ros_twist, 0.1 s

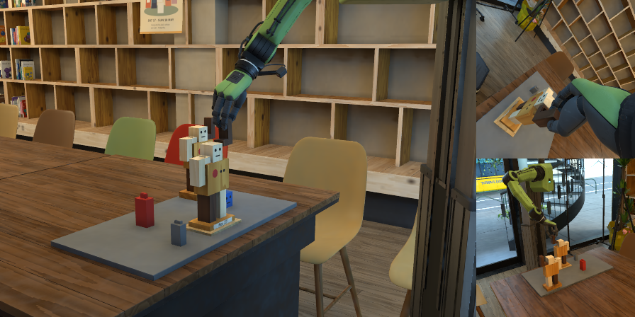R 361 -425 277, 27 -14 -95, 48 88 0, 15, tips 15 29 124, 24 59 125, 6 60 125, -10 43 56. Base. Camera 250 897 470, 6 -98 -21, -100 -6 0

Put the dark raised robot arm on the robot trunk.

twist: {linear: {x: 0.008, y: 0.004, z: -0.010}, angular: {x: -0.11, y: -0.13, z: -0.08}}
gripper: {position: 0.000}
thumb: {thumb_x: 0.000, thumb_y: 0.000, thumb_z: 0.000}
index: {index_x: 0.000, index_y: 0.000, index_z: 0.000}
middle: {middle_x: 0.000, middle_y: 0.000, middle_z: 0.000}
ring: {ring_x: 0.000, ring_y: 0.000, ring_z: 0.000}
cmd_vel: {linear: {x: 0.000, y: 0.000}, angular: {z: 0.00}}
